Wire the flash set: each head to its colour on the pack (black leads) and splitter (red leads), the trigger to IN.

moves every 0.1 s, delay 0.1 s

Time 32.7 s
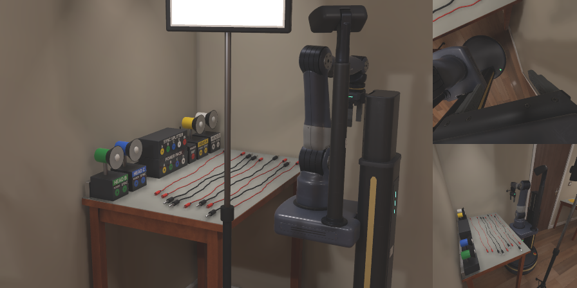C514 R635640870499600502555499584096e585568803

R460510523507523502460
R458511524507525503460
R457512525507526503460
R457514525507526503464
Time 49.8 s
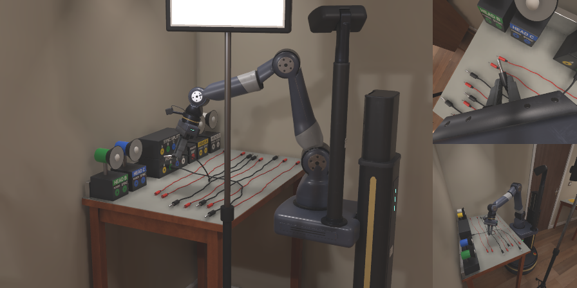C514 R464659822464593489472500596015e562572815

R508502550500526500500
R508506549500526500500
R507511548501525500500
R506520544501525500500
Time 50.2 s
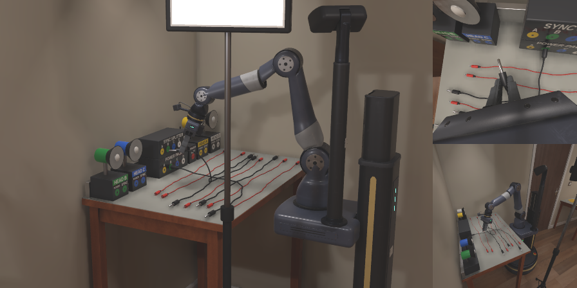C514 R467661844463593504511501599015e564572819

R503527537500523500500
R498536526500519500500
R494541515500514500500
R491539508501507501500
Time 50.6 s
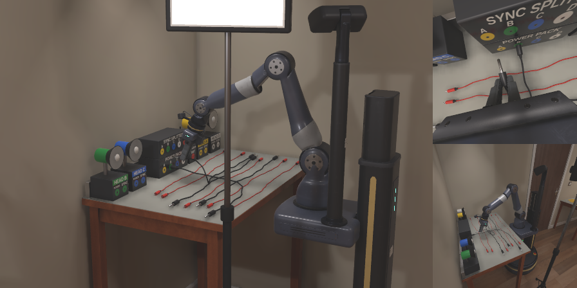C514 R467675858466593515542500591015e557575823

R489532506501502501500
R488521506
R489510506500500500500
R494503503
